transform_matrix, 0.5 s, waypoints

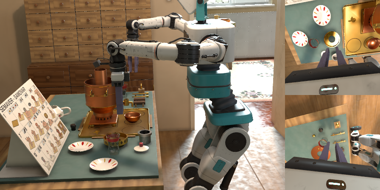R 417 -338 173, 4 9 -99, -94 35 0, 24. L 459 360 165, 0 0 -100, 0 -100 0, 27. Base. Camera 353 1909 675, 1 -96 -28, -100 0 -4
right matrix: -0.351 -0.936 0.038 0.417 -0.931 0.353 0.093 -0.338 -0.100 -0.002 -0.995 0.173; gripper: 0.024
left matrix: 1.000 -0.002 0.003 0.459 -0.002 -1.000 -0.003 0.360 0.003 0.003 -1.000 0.165; gripper: 0.027
base: 0.000 0.000 0.000

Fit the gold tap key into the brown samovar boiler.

right matrix: -0.031 -1.000 0.000 0.375 -1.000 0.031 0.005 -0.403 -0.005 0.000 -1.000 0.103
left matrix: 1.000 -0.002 0.003 0.459 -0.002 -1.000 -0.002 0.360 0.003 0.002 -1.000 0.166
